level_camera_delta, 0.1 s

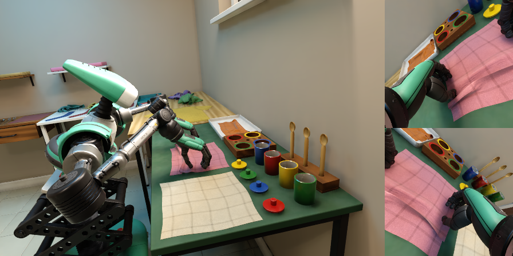R -29 391 752, 0 100 1, 99 -1 17, 29, tips 15 26 123, 21 70 125, 4 70 125, -12 72 122, -28 73 110. L -64 392 945, 1 100 0, -99 1 -16, 32, tips 15 -24 124, 21 -71 125, 4 -70 125, -12 -72 122, -27 -73 109. Base. Camera 1189, -4 31 95, 99 11 0

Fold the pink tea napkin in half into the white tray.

R500506500500500500504t500497500i500501500m500501500r500501500l500500500 L500506500500500500501t500501500i500501500m500500500r500500500l500499500 B500500500
